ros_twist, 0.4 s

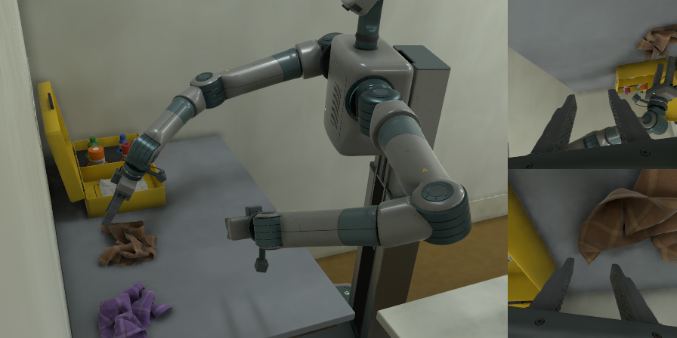R 803 46 62, 47 -4 -88, 8 100 0, 56. L 436 339 228, 16 -85 -50, 98 18 0, 50. Base. Camera 572 1495 1045, -12 -86 -49, -99 12 4

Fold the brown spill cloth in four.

right_twist: {linear: {x: 0.023, y: -0.009, z: -0.054}, angular: {x: 0.00, y: 0.00, z: 0.00}}
right_gripper: {position: 0.056}
left_twist: {linear: {x: 0.000, y: 0.000, z: 0.000}, angular: {x: 0.00, y: 0.00, z: 0.00}}
left_gripper: {position: 0.050}
cmd_vel: {linear: {x: 0.000, y: 0.000}, angular: {z: 0.000}}
